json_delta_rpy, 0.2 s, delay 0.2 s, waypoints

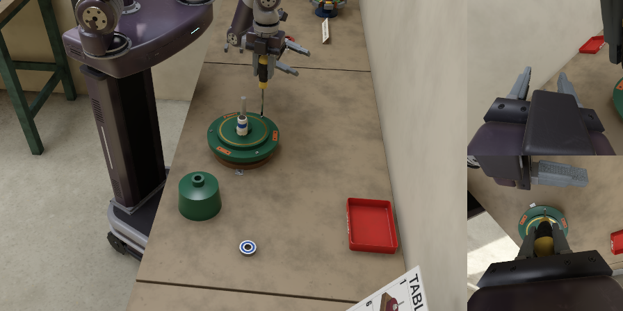R 413 50 223, 0 -1 -100, 97 24 -1, 30. L 463 164 214, 100 -6 -7, -9 -76 -64, 56. Base. Camera 1015 -925 944, -44 60 -67, 81 58 -1

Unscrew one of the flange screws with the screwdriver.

{"right": {"position": {"x": -0.3, "y": -0.4, "z": -5.9}, "rotation": {"roll": 0.4, "pitch": 0.0, "yaw": -0.8}, "grip": 0.22}, "left": {"position": {"x": -0.5, "y": 0.1, "z": 0.3}, "rotation": {"roll": -0.2, "pitch": -0.1, "yaw": -0.3}}, "base": {"forward": 0.2, "left": 0.6, "turn_left": 0.0}}
